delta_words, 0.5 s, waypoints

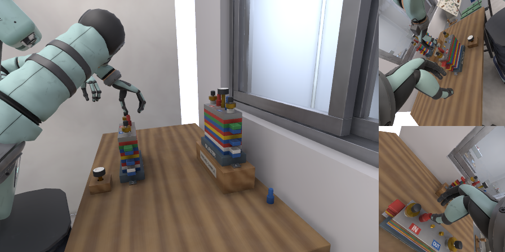R -212 169 804, 0 100 -1, 97 0 25, 32, tips 12 17 104, 20 61 105, 5 61 105. L -411 139 932, 0 100 0, -89 0 47, 34, tips 13 -16 104, 20 -62 105, 5 -63 105. Base. Camera 1180, -1 28 96, 100 5 0

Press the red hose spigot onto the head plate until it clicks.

R right 6 down 11 away 1 tipaway 0 close 1t501500500i500500500m500500500 L right 0 tipaway 0 open 1t499500500i500500500m500500500 B500500500
